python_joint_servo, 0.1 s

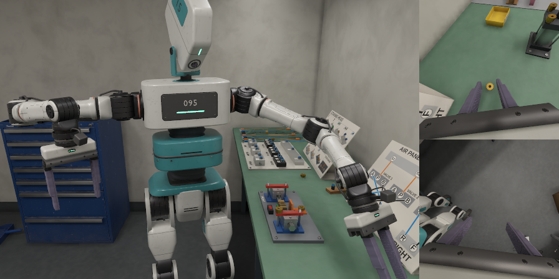R joints 95 83 -85 123 -84 98 15, 345 -369 208, 0 0 -100, 44 -90 0, 100. L joints 66 43 -72 64 -128 56 -139, 697 397 68, 54 14 -83, 24 -97 -1, 42. Torso joints 393. Base. Camera 1150 -167 602, -93 22 -29, 23 97 -2
right.servo_j([1.650, 1.450, -1.476, 2.150, -1.469, 1.712, 0.256])
right.gripper.move(0.100)
left.servo_j([1.152, 0.752, -1.264, 1.116, -2.233, 0.982, -2.427])
left.gripper.move(0.042)
torso.move(0.393)
base.move(0.000, 0.000, 0.000)

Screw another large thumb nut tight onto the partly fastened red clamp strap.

left.servo_j([1.141, 0.731, -1.265, 1.073, -2.250, 0.940, -2.413])
